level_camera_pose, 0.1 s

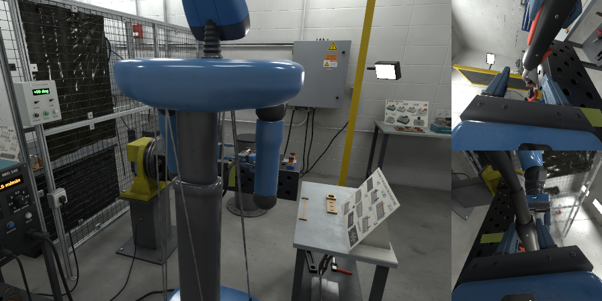R 78 537 1458, -74 7 67, -7 -100 3, 39. L 58 525 1567, 99 7 11, -7 100 -5, 68. Base. Camera 791, 0 31 95, 100 -1 0
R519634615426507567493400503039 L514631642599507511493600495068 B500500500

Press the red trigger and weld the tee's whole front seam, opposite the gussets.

R519634614426507567493400502029 L513634634599496511505600496068
